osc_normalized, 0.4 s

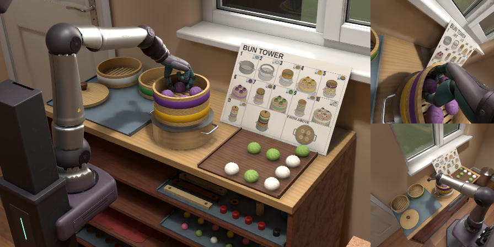R 531 -63 167, -5 -7 -100, 80 -60 0, 36, tips 15 20 124, 24 71 125, 6 71 125, -10 42 59, -22 41 53. Base. Camera -808 -1115 1045, 68 52 -52, 59 -81 -5

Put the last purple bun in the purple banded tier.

[-0.001, -0.001, 0.009, 0.000, 0.000, 0.000, 0.29, 0.001, -0.030, 0.003, 0.001, 0.008, 0.002, 0.000, 0.008, 0.004, 0.000, 0.000, 0.000, 0.000, 0.000, 0.000, 0.000, 0.000, 0.000]
